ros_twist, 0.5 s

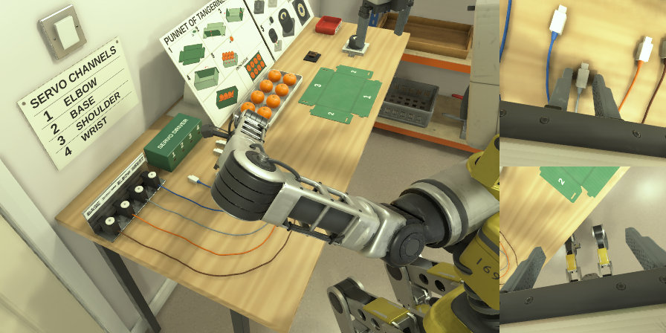R 457 -67 280, 0 0 -100, 0 -100 0, 110. L 453 383 17, 34 25 -91, 60 -80 0, 28. Base. Camera -168 590 711, 63 -29 -72, -45 -89 -4

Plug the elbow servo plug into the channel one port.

right_twist: {linear: {x: 0.000, y: 0.000, z: 0.000}, angular: {x: 0.00, y: 0.00, z: 0.00}}
right_gripper: {position: 0.110}
left_twist: {linear: {x: 0.000, y: 0.000, z: 0.000}, angular: {x: 0.00, y: 0.00, z: 0.00}}
left_gripper: {position: 0.000}
cmd_vel: {linear: {x: 0.000, y: 0.000}, angular: {z: 0.000}}
